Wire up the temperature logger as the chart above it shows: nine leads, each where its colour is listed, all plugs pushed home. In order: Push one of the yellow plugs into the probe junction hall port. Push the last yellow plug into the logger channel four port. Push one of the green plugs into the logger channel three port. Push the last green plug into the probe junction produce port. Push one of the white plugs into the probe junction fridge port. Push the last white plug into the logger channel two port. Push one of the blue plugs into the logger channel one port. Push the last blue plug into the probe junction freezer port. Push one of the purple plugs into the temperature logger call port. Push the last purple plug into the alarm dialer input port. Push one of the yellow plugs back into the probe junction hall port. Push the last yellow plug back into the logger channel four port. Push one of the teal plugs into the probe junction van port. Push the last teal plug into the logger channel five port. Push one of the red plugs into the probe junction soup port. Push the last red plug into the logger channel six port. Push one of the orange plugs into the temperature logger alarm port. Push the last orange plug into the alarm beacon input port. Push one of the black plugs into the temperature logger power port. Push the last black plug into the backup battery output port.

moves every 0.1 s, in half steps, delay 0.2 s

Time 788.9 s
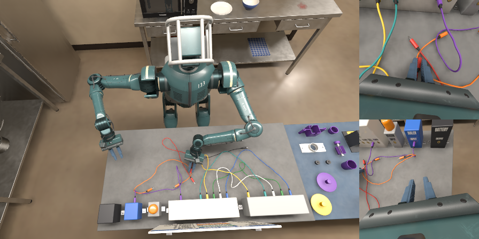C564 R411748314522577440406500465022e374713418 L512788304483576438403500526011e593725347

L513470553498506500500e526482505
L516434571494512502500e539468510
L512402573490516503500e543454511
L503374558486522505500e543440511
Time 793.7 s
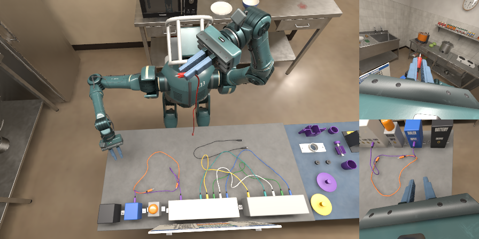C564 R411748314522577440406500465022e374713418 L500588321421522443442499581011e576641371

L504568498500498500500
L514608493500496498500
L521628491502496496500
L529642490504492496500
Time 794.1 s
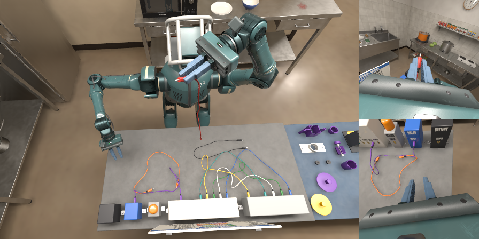C564 R411748314522577440406500465022e374713418 L501597321421522442441500581011e588648366

L537644486504490494500e592566499
L547642481504488492500
L555638479506486492500
L562634476508482492500
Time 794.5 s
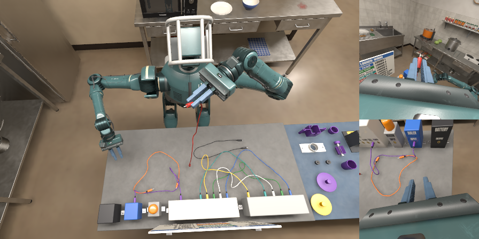C564 R411748314522577440406500465022e374713418 L508626318426525438436500577011e607663365

L568628474508480492500
L574626472509478490500
L576622472509478490500
L580622471508478492500e552552543
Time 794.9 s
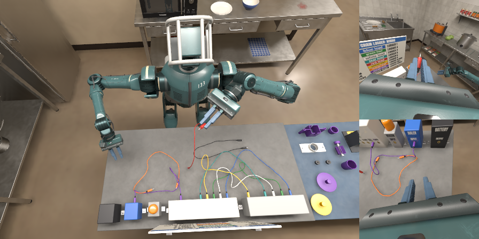C564 R411748314522577440406500465022e374713418 L522654313436531430426499567011e621676370

L582620471510476493500e549548547
L586618471510476493500
L586616471510474493500
L588618471512474495500
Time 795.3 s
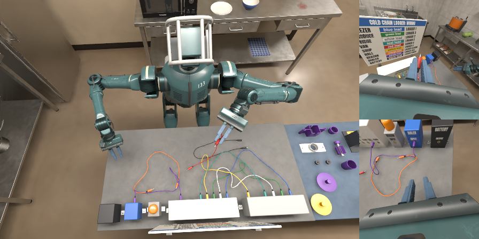C564 R411748314522577440406500465022e374713418 L539679307450539423416500554011e632687379

L588614473512474495500
L588614473512474495500
L588614471512474495500e518530537
L588616471512474497500e514528533
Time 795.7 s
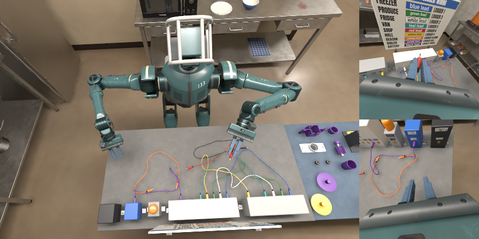C564 R411748314522577440406500465022e374713418 L557704301467547418407500538011e637697388

L588616471512476497500e510526527
L584618473512476497500
L582618471510476499500
L580620471510476499500
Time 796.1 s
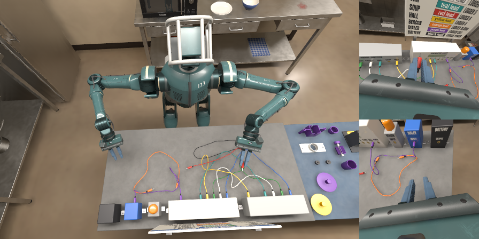C564 R411748314522577440406500465022e374713418 L576729295483555418402500521011e640703393

L578622468510478499500
L570622464510480501500
L562620460510482501500e486526465
L549606457506486500500e482524459
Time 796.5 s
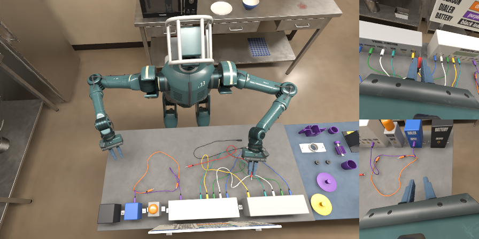C564 R411748314522577440406500465022e374713418 L593755289496561421400500504011e639709392

L533584454504490500500
L518558459
L508534464
L501514478
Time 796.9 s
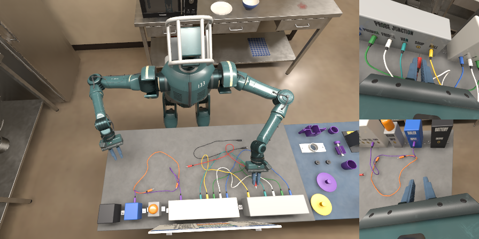C564 R411748314522577440406500465022e374713418 L602774282503565424400500496011e636713385

hold
L500498500500498500500
hold
L500500500
